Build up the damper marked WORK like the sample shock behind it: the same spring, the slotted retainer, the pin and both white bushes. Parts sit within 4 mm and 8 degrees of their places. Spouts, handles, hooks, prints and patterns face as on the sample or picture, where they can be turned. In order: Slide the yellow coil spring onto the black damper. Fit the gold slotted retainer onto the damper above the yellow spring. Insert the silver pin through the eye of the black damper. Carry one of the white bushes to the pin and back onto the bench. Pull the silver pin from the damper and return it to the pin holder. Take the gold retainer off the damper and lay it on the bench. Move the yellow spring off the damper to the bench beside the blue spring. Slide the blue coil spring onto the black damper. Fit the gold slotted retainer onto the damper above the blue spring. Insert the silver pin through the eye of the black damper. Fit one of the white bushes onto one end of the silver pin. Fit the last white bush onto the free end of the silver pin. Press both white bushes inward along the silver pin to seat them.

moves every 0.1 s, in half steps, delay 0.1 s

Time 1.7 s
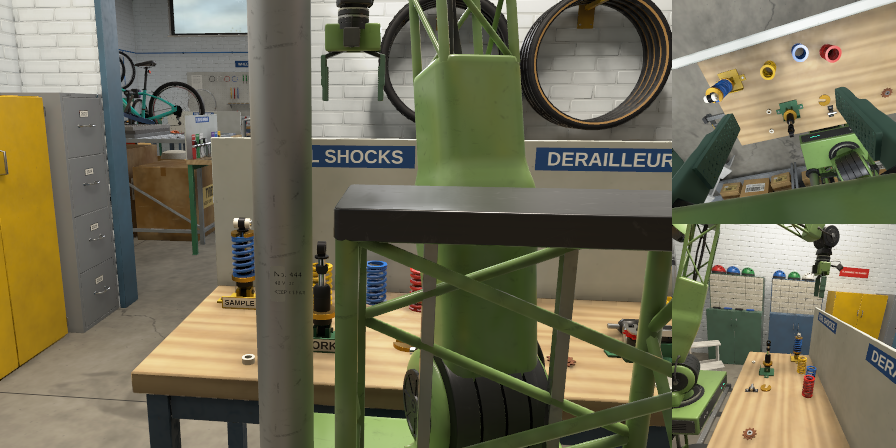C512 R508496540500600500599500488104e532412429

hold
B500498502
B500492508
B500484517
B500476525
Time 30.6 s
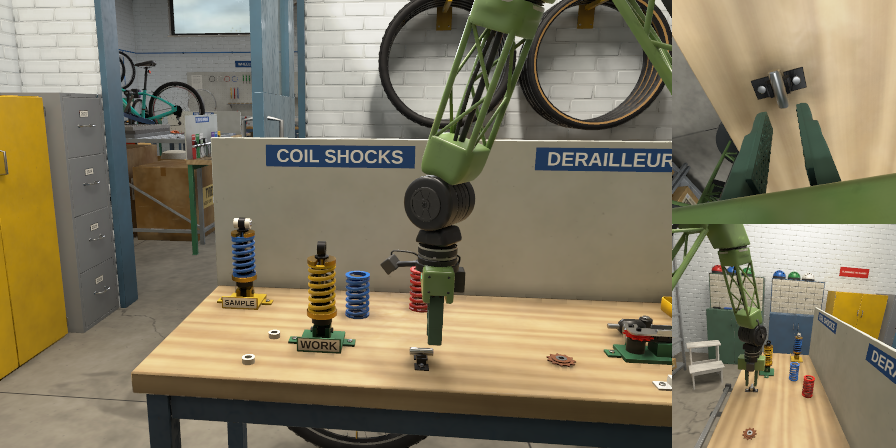C512 R541599464500600500512500599026e578430433

hold
hold
hold
R500510500
R500520500500498500500
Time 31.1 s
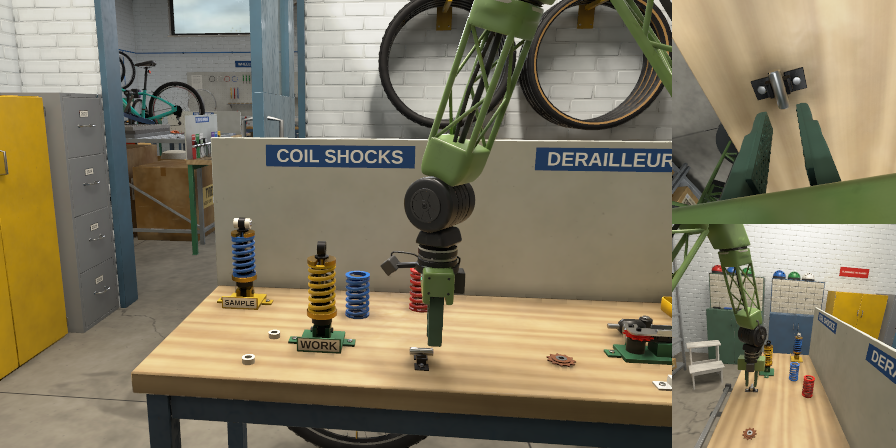C512 R541600464500600500512500599026e577430434

R500530500
R502532501
R499528502
R500516500
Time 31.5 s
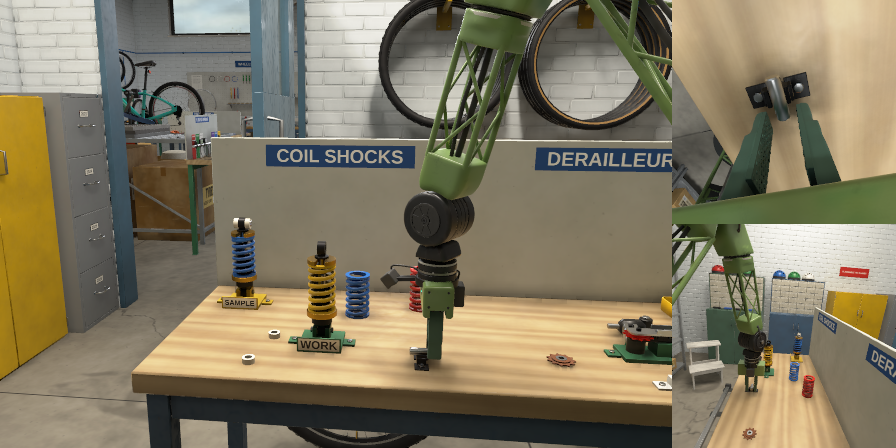C512 R541606464500600500511500599026e573434437

R500508500
hold
hold
R500498500500498500480
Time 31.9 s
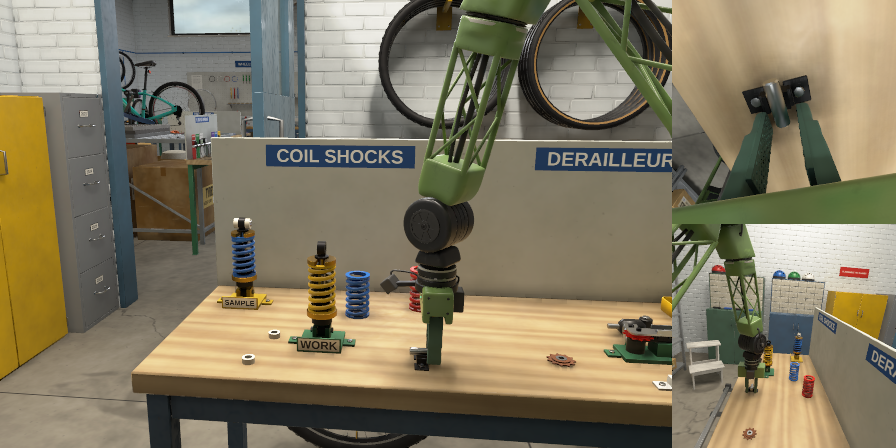C512 R541608464500600500511500599026e571436439

hold
hold
hold
hold
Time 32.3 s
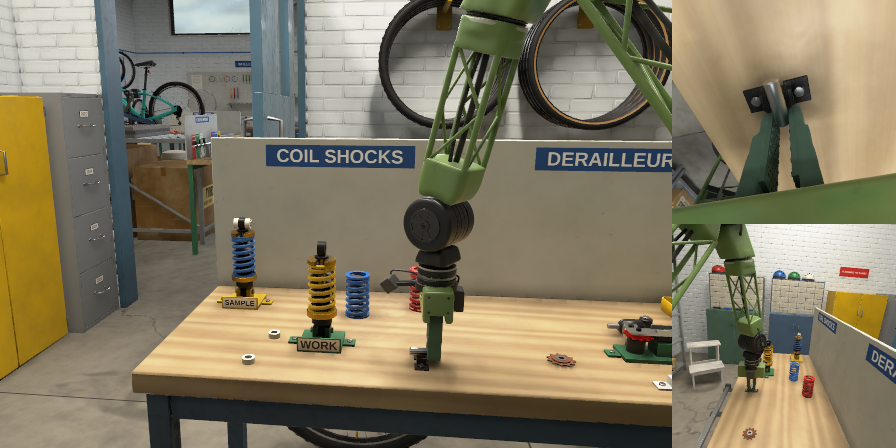C512 R541607464500600500510500599012e572435439

hold
hold
R500490500
R498476501
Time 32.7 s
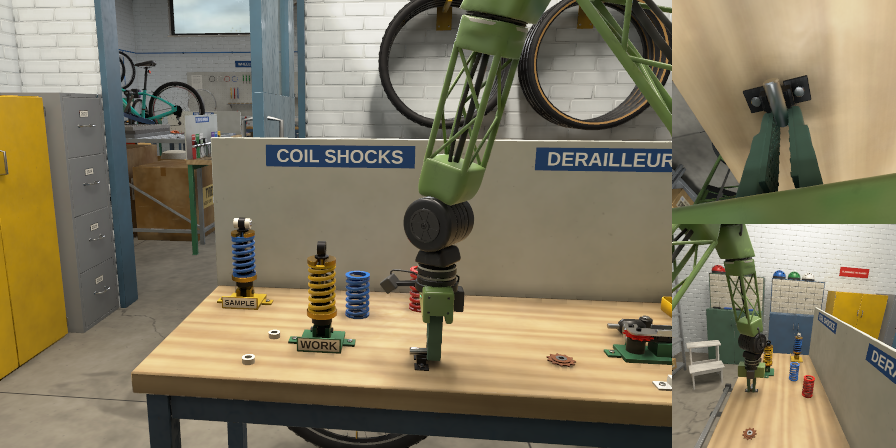C512 R541607464500600500510500599011e572435439

R490456507
R482438513
R471424521
R460420530500502500500
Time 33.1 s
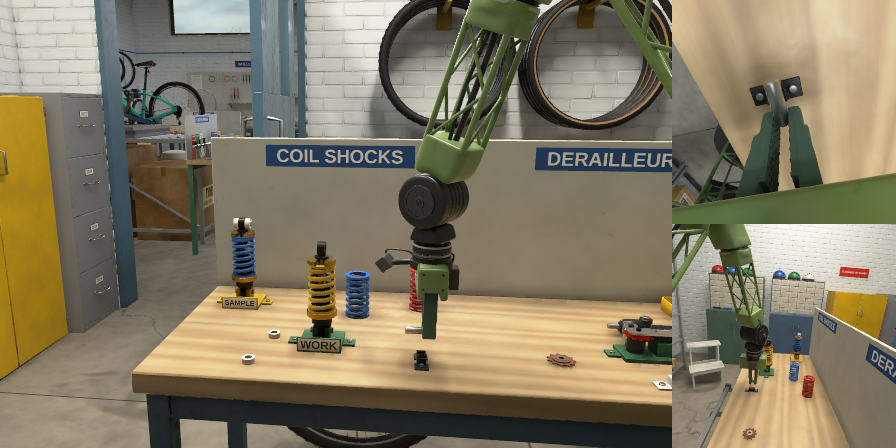C512 R538596466500600500510500599011e577431434

R450424536
R446428536
R441432537
R437438538
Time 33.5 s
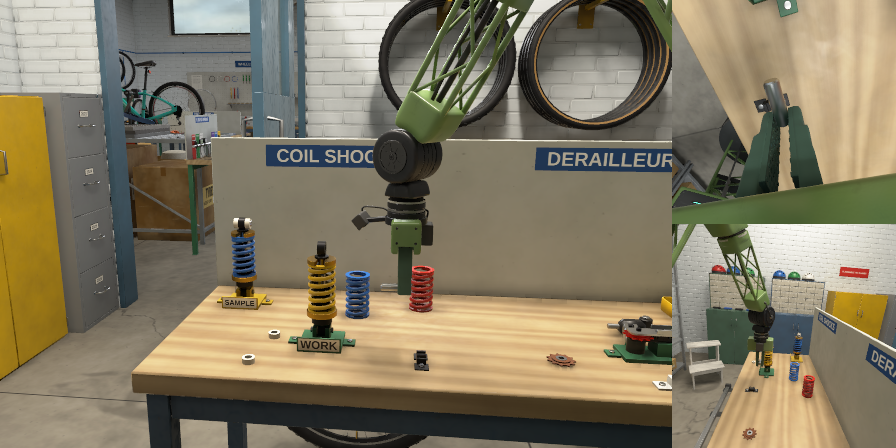C512 R528580474500600500511500599011e583426429

R434446535
R433456531
R439470524
R449484517
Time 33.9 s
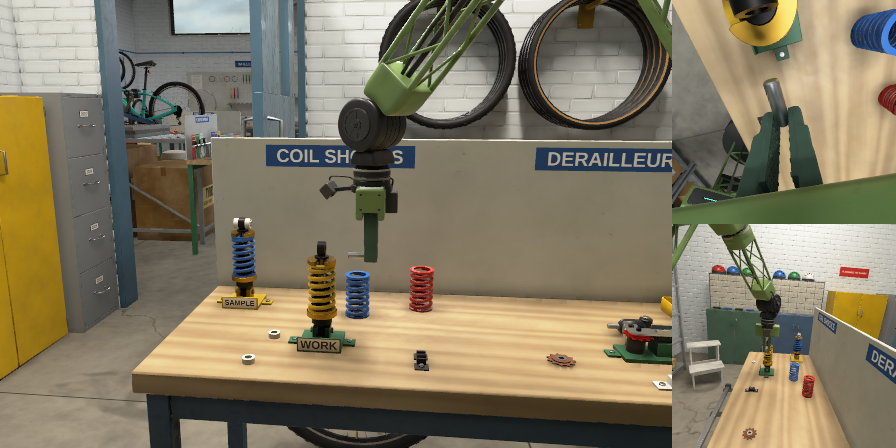C512 R513568481501600500511500599011e581427428

R464492508
R479496502
R489500501
R498502501
